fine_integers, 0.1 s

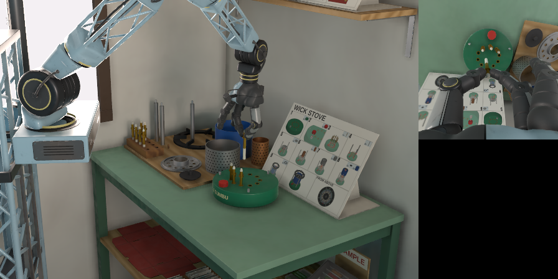R 654 182 1042, -4 5 -100, -54 84 6, 5, tips 0 -16 175, 30 95 176, 0 12 177, -30 94 176. Base. Camera 386 -1726 1717, 7 94 -34, 100 -8 1
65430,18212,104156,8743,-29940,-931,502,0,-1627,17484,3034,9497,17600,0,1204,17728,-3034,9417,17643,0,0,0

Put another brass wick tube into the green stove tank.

66840,16375,101568,8463,-30119,-903,0,0,-983,17224,3034,9553,17582,0,113,17304,-3034,9514,17646,1,0,-4
